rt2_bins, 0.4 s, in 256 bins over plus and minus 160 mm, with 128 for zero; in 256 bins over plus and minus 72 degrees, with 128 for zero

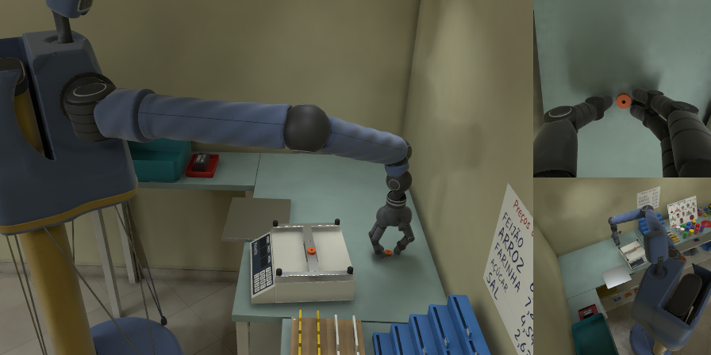R 874 -549 25, 0 0 -100, -91 42 0, 29, tips 0 -26 176, 15 25 178, -15 24 178. Base. Camera -79 -1553 1048, 39 78 -49, 89 -45 -1

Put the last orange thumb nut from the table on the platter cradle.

0 128 128 128 128 128 128 218 128 132 128 128 125 128 128 125 128 128 128 128
